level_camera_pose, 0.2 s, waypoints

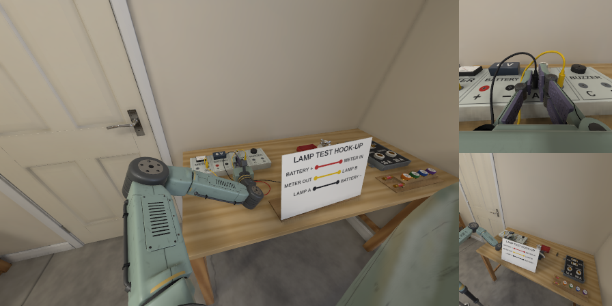R 37 487 611, -19 6 98, 98 0 19, 11. Base. Head -33 36. Camera 553, 0 59 81, 100 0 0
R509622403481506598598500519011 B500500500 E500500

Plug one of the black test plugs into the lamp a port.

R509625403481509598598501519000
